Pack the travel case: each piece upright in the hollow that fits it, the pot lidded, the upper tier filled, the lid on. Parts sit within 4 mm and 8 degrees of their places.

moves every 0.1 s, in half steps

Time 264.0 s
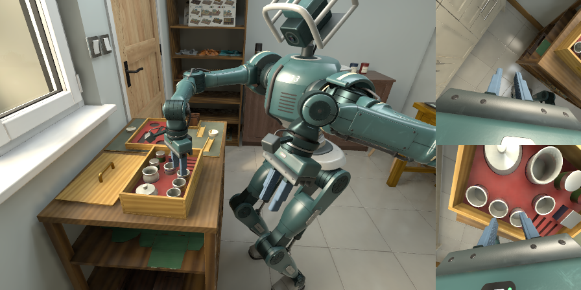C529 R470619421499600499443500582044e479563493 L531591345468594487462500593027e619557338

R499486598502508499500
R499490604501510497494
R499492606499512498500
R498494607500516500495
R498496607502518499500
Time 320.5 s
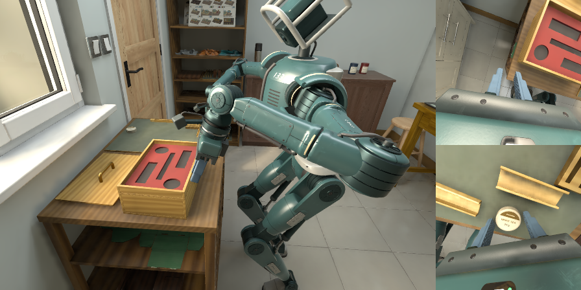C529 R497640534500600500456500590062e535569596 L489594374466594499497500600026e569558336

R500498500500500500480
hold
R500500500
hold
R500498500
R499482498
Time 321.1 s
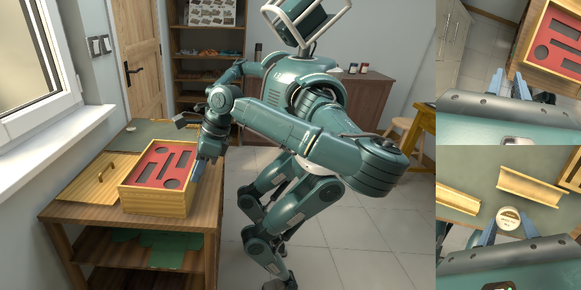C529 R497640534500600500456500590049e535568596 L489594374466594499497500600026e569558336

R493466492
R482458473501498502490
R469456449500496500500
R457454432500492500500e428486453
R451456422500488500500e419482440
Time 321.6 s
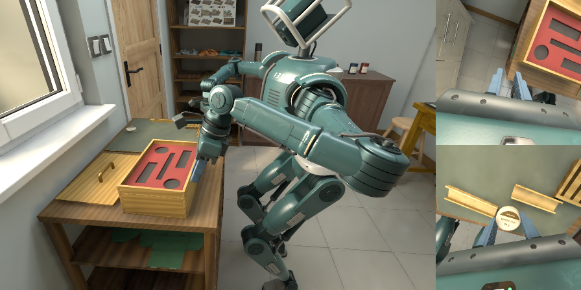C529 R490629524500600500453500588048e525566590 L489594374466594498497501600026e569558336

R449458416500484500500
R447460415500482500500
R447462415500482500500
R448466412499482503500
R445468411499482503500
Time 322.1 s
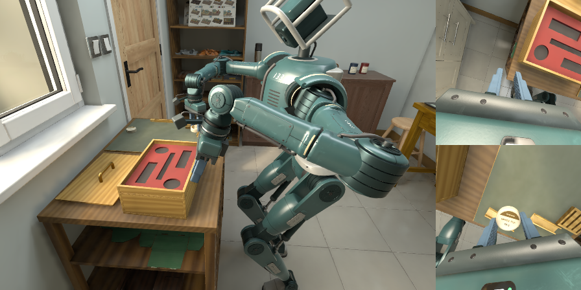C529 R476618500500600500439500579048e506562569 L489594374466594498497501600026e569559336

R446470413498482501500
R446472413500482500500
R443474412501482502500
R445476409499482503500
R445482409499484503500
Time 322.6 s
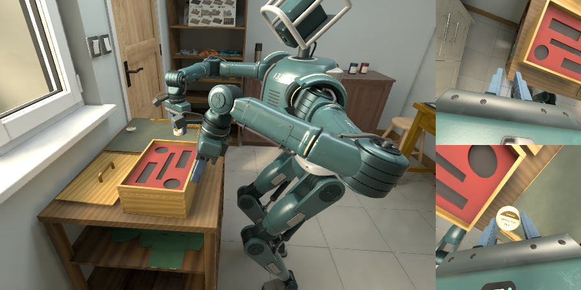C529 R461610476500600500426500568048e495559542 L489594374466594498497501600026e569559335

R443488412499486503500
R445496416499488503500
R454510431499492503500
R467526450
R481534475499498503500
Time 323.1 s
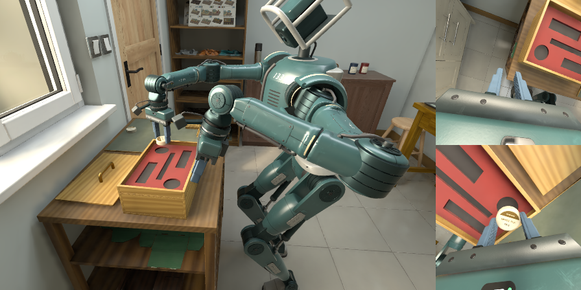C529 R449611455500600500421500561048e495559515 L489594374466594498497501600026e569559335

R492534494
R496524501
hold
hold
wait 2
R502502499
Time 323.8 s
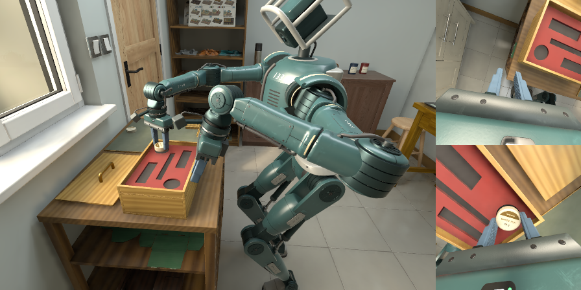C529 R447616454499600500420499560048e495561513 L489594374466594499497500600026e569559336

R502504499
R502506499
R500508500
R500510500
R500510500
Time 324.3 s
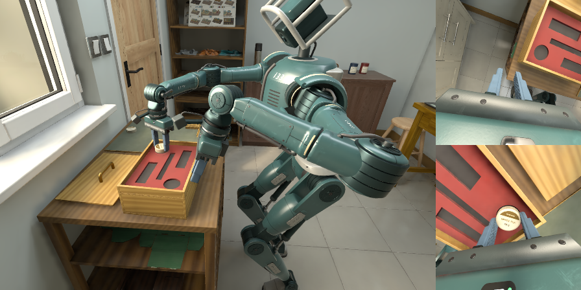C529 R448618454499600500420499560048e495562513 L489594374466594499497500600026e569559336

R500510500
R500508500
R500506500
R500500500
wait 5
R500500500500500500510
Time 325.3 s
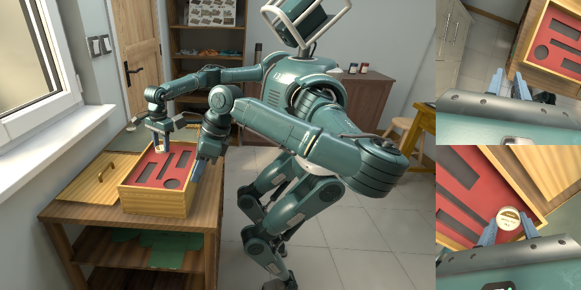C529 R448619454499600499420500560048e495563513 L489594374466594499497500600026e569559336

R500500500500500500508
hold
hold
R500492500
R500476500
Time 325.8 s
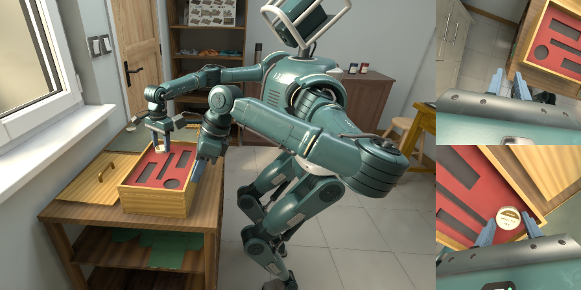C529 R448618454499600500420500560056e495563513 L489594374466594499497500600026e569559336

R504462505
R514458514
R525466529502496499495
R543482549502490499500
R557496565500486500495
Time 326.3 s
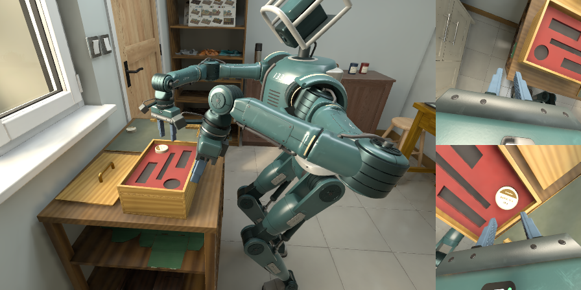C529 R455610462498600500417499556047e494558524 L489594373466594499497500600026e569559336

R564508573499482498500
R567520574501478497496
R567528574501476497500
R567532574499478498500
R567536574499478498500
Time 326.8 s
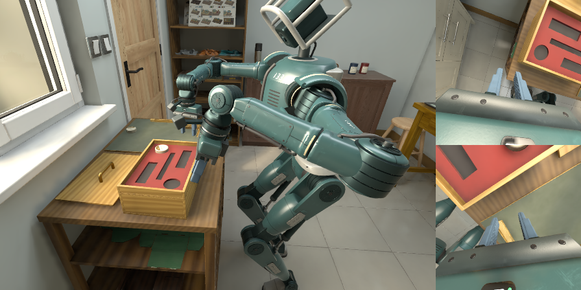C529 R473616482498600499408499538043e497561552 L489594374466594499497500600026e569559335

R563540571501478497500
R563544569501478497500
R559546566501480497500
R556546561499484498500
R545544550499490498500
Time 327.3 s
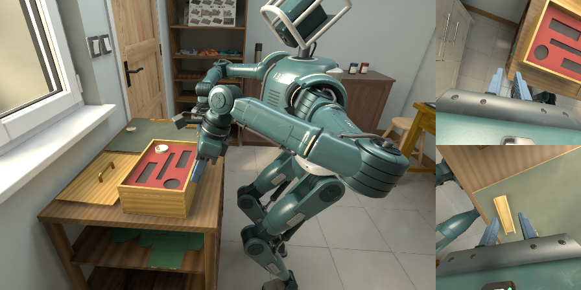C529 R489628500499600499402499521043e508567572 L489594374466594499497500600026e569559336

R528538532502494499500
R514528516
hold
R503504501
hold
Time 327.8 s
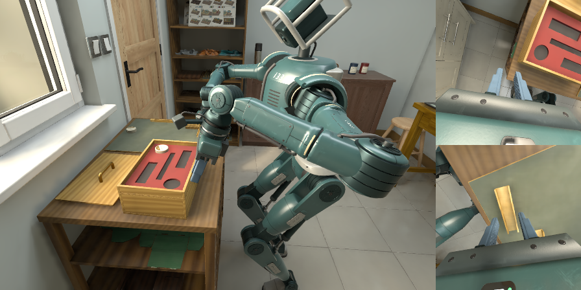C529 R492633504499600500402499520043e511569576 L489594374466594499497500600026e569559335

R500500500
R500504500
R500520500
R499532498
R499532498
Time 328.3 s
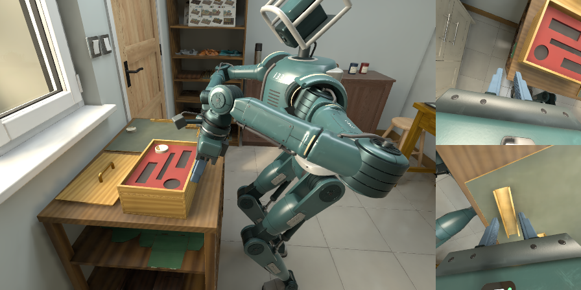C529 R492638503499600500402499520043e511571575 L489594374466594499497500600026e569559336

R500524500
R501512502
R500504500
hold
R500500500499500498479
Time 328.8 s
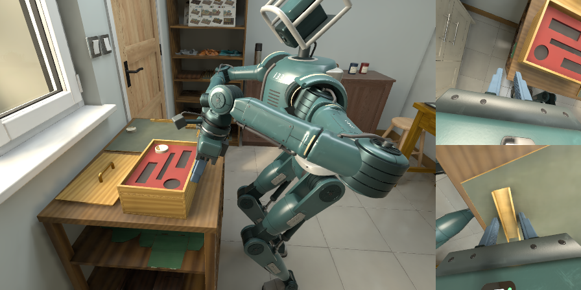C529 R492641503500600500402499520041e511573575 L489594374466594499497500600026e569559336

hold
hold
hold
R500492500
R500476500
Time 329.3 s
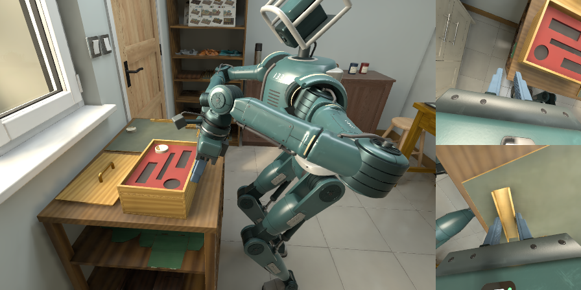C529 R492639503500600500402500520031e511573575 L489594374466594499497500600026e569559336

R499454498
R495432493
R494420483e485458488
R489420462500498500500
R481428441
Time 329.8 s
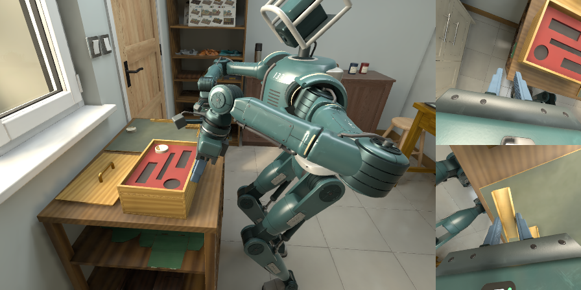C529 R490620497500600500402500519031e508564572 L489594374466594498497501600026e569559336

R475442424500496500500
R472456415
R470466411501496502500
R471474406
R470482404498498501500
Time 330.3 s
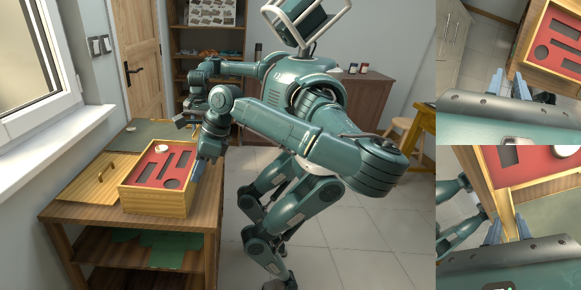C529 R482609473500600500401500516031e497559549 L489594374466594498497501600026e569559336

R470488404498496501500
R468494403
R468500403499496503500
R470508404
R472516415499498503500
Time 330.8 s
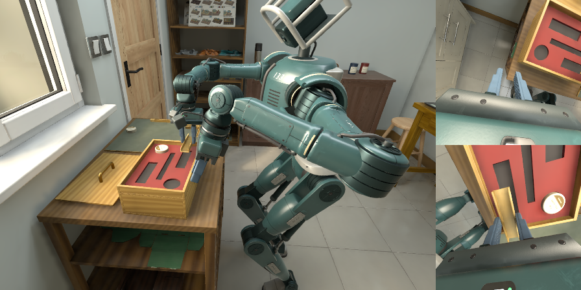C529 R474609447500600500401500513031e494558522 L489594374466594498497501600026e569559335

R476524432
R483530453
R492534477
R496528495
R498514501
